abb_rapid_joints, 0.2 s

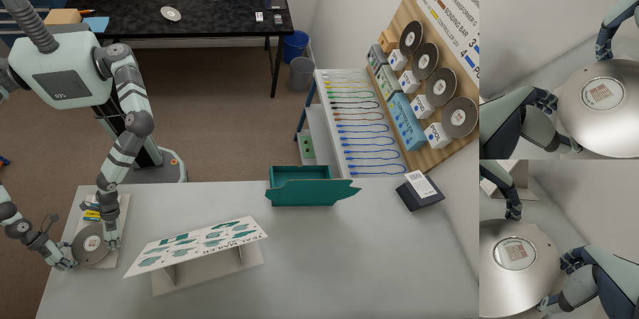R joints 91 11 34 55 1 -12 -32, 654 -78 893, -9 27 -96, 94 33 0, 63, tips 10 2 104, 17 78 105, 3 76 105, -11 77 102. L joints 87 17 59 75 30 25 -22, 621 58 892, 5 -28 -96, -99 -13 -2, 63, tips 10 -1 104, 16 -78 105, 4 -76 106, -10 -77 102. Torso joints 830. Base. Camera 924 506 1874, -49 9 -86, 18 98 0
T_ROB_R: MoveAbsJ [91.2,11.1,33.7,55.4,0.8,-11.5,-32.0], vmax, fine, tool0;
T_ROB_R: g_MoveTo 62.7;
T_ROB_R: Set_thumb [10.1,1.7,104.2];
T_ROB_R: Set_index [17.0,77.8,104.7];
T_ROB_R: Set_middle [3.5,76.2,105.4];
T_ROB_R: Set_ring [-10.5,76.7,102.3];
T_ROB_L: MoveAbsJ [87.2,17.3,59.2,75.1,29.6,24.6,-22.2], vmax, fine, tool0;
T_ROB_L: g_MoveTo 63.2;
T_ROB_L: Set_thumb [9.8,-1.2,104.3];
T_ROB_L: Set_index [16.2,-77.7,105.2];
T_ROB_L: Set_middle [3.6,-76.4,105.7];
T_ROB_L: Set_ring [-10.3,-77.0,102.4];
Set_torso [829.5];
Set_base [0.0,0.0,0.0];

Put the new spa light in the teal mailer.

T_ROB_R: MoveAbsJ [91.6,10.9,33.9,56.4,0.9,-11.0,-31.8], vmax, fine, tool0;
T_ROB_R: g_MoveTo 61.5;
T_ROB_R: Set_thumb [12.4,2.5,104.5];
T_ROB_R: Set_index [18.0,76.9,104.8];
T_ROB_R: Set_middle [3.5,76.4,105.4];
T_ROB_R: Set_ring [-10.5,76.8,102.3];
T_ROB_L: MoveAbsJ [87.2,16.5,59.5,75.0,29.7,24.7,-21.7], vmax, fine, tool0;
T_ROB_L: g_MoveTo 61.7;
T_ROB_L: Set_thumb [12.4,-1.8,104.6];
T_ROB_L: Set_index [17.6,-76.2,105.4];
T_ROB_L: Set_middle [3.6,-76.6,105.7];
T_ROB_L: Set_ring [-10.3,-77.2,102.4];
